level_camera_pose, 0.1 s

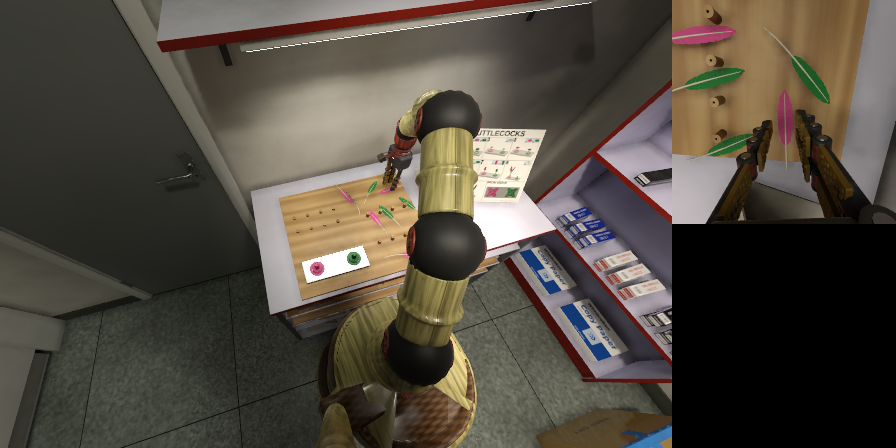R 234 839 713, -4 100 -3, -38 1 92, 31. Camera 902, 0 85 52, 100 0 0
R558710428496600497462501592031

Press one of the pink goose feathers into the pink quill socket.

R559713429496600498463500593031
